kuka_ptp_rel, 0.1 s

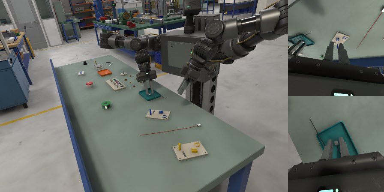R joints 104 19 -90 132 -67 -11 -36, 422 -8 24, 25 43 -87, 87 -49 0, 20. L joints -36 130 56 139 -50 7 130, 441 226 111, 37 -33 -87, 76 65 8, 15. Torso joints 565. Base. Camera 1042 681 501, -56 -68 -47, -73 68 -10

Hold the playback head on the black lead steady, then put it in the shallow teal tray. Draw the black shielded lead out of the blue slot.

R: GRIP(21.9)
